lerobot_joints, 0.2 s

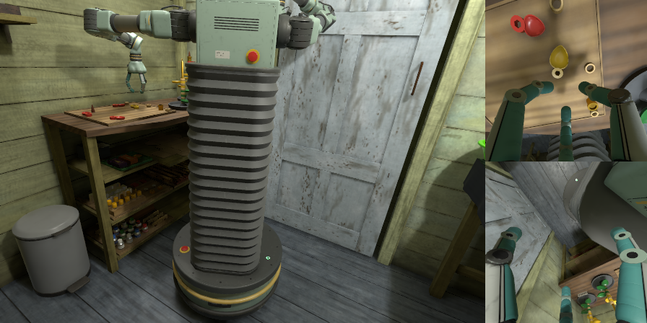R joints 103 27 -49 140 -98 138 162, 238 -138 1171, 0 0 -100, 0 100 0, 142, tips 0 -82 147, 71 41 147, -71 41 147. L joints 96 86 -107 95 -119 94 -29, 373 568 911, 0 0 -100, 99 -17 0, 46, tips 0 31 147, 27 -15 147, -27 -16 146. Torso joints 385. Base. Camera -997 -95 1117, 92 5 -39, 8 -100 6
{"right_j1.pos": 102.7, "right_j2.pos": 27.3, "right_j3.pos": -49.2, "right_j4.pos": 139.9, "right_j5.pos": -97.8, "right_j6.pos": 138.3, "right_j7.pos": 161.7, "right_grip.pos": 100, "right_thumb_x.pos": 0.0, "right_thumb_y.pos": -81.8, "right_thumb_z.pos": 146.7, "right_index_x.pos": 70.8, "right_index_y.pos": 40.8, "right_index_z.pos": 146.7, "right_middle_x.pos": -70.7, "right_middle_y.pos": 40.8, "right_middle_z.pos": 146.7, "left_j1.pos": 95.7, "left_j2.pos": 85.9, "left_j3.pos": -107.2, "left_j4.pos": 94.9, "left_j5.pos": -118.7, "left_j6.pos": 93.6, "left_j7.pos": -28.9, "left_grip.pos": 32, "left_thumb_x.pos": 0.0, "left_thumb_y.pos": 31.0, "left_thumb_z.pos": 146.8, "left_index_x.pos": 26.8, "left_index_y.pos": -15.4, "left_index_z.pos": 146.9, "left_middle_x.pos": -26.9, "left_middle_y.pos": -15.6, "left_middle_z.pos": 146.4, "t1.pos": 384.8, "forward.pos": 0.0, "left.pos": 0.0, "turn_left.pos": 0.0}

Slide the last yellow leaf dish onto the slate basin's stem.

{"right_j1.pos": 102.7, "right_j2.pos": 27.4, "right_j3.pos": -49.2, "right_j4.pos": 139.9, "right_j5.pos": -97.8, "right_j6.pos": 138.3, "right_j7.pos": 161.6, "right_grip.pos": 100, "right_thumb_x.pos": 0.0, "right_thumb_y.pos": -81.8, "right_thumb_z.pos": 146.7, "right_index_x.pos": 70.7, "right_index_y.pos": 40.8, "right_index_z.pos": 146.8, "right_middle_x.pos": -70.7, "right_middle_y.pos": 40.8, "right_middle_z.pos": 146.8, "left_j1.pos": 91.0, "left_j2.pos": 86.4, "left_j3.pos": -109.1, "left_j4.pos": 92.2, "left_j5.pos": -115.3, "left_j6.pos": 85.1, "left_j7.pos": -37.1, "left_grip.pos": 32, "left_thumb_x.pos": 0.0, "left_thumb_y.pos": 30.2, "left_thumb_z.pos": 146.8, "left_index_x.pos": 26.7, "left_index_y.pos": -15.1, "left_index_z.pos": 146.9, "left_middle_x.pos": -27.6, "left_middle_y.pos": -16.3, "left_middle_z.pos": 146.1, "t1.pos": 384.8, "forward.pos": 0.1, "left.pos": 0.0, "turn_left.pos": 0.0}
